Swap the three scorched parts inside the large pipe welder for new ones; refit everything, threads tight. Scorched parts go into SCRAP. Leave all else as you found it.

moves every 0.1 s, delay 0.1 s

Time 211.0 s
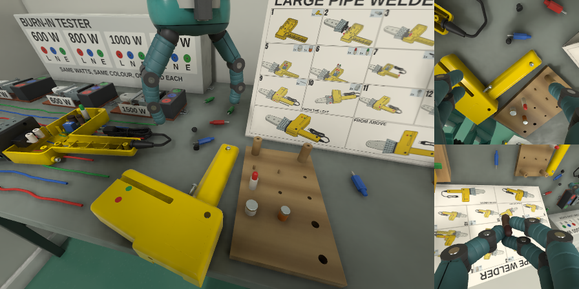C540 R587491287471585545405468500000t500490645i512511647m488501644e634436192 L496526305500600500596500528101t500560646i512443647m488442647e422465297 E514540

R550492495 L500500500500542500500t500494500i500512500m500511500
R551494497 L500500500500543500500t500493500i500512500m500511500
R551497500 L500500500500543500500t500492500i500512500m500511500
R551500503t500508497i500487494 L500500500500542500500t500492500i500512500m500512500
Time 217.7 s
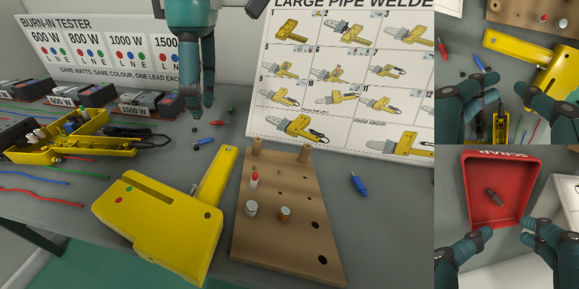C540 R650534302471585545405468500056t500462646i512535647m488536647e635456214 L496526305499600500493500400017t500518645i512484646m488484646e422464297 E514540

R497449492500497500500t500473500i500528500m500527500
R495450487500494499500
R492451482500492497500t500490499
R489453479500491497500m500504499
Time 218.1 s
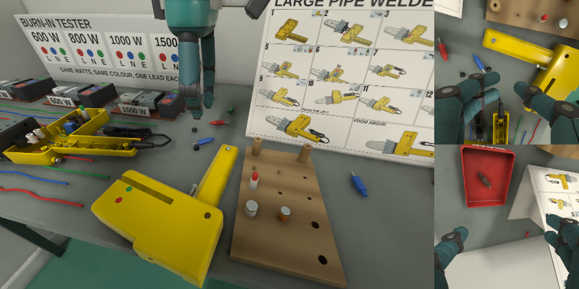C540 R648512296470585543405470492108t500437646i512562647m488561647e636445205 L496526305499600500493500400017t500518645i512484646m488484646e422464297 E514540

R484455478501489497500
R478460479501488497500
R467469483501487497500
R456480488501486497500
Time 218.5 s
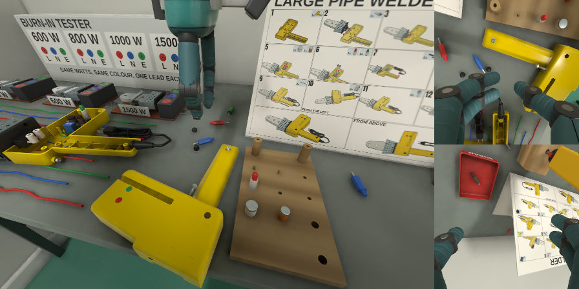C540 R640495288468586540406475478110t500436645i512563647m488563647e635439193 L496526305499600500493500400017t500518645i512484646m488484646e422464297 E514540

R450490493501486497500
R448496497501487497500
R448500498501487497500
R447501498501487498500
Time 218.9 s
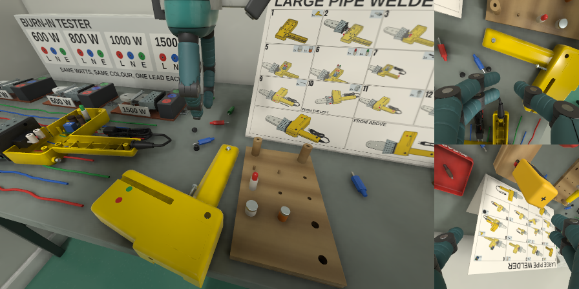C540 R618491285465587534411481459110t500436645i512563647m488563647e635438191 L496526305499600500493500400017t500518645i512484646m488484646e422464297 E514540

R447501498502487498500
R448503498502486498500e498496510
R450507498502485498500e497496515
R454512499502485498500e499498518
